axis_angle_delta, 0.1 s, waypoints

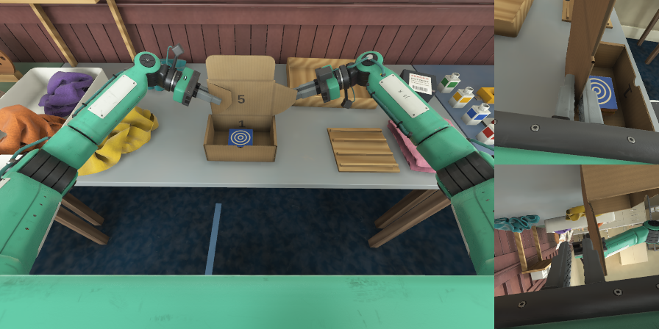R 717 -150 906, 0 92 -40, -100 1 1, 14. L 694 91 904, -10 -91 -40, -99 11 1, 6. Base. Head 0 54. Camera 129 0 1342, 59 0 -81, 0 -100 0

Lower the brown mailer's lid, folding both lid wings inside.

right position: -1.2 1.0 -0.2; rotation: -0.90 -0.34 0.28 0.4; gripper: 3.4
left position: 0.0 0.0 -0.1; rotation: 0.59 -0.14 0.80 0.6; gripper: 0.0
base: 0.0 0.0 0.0
head: 0.4 -0.1
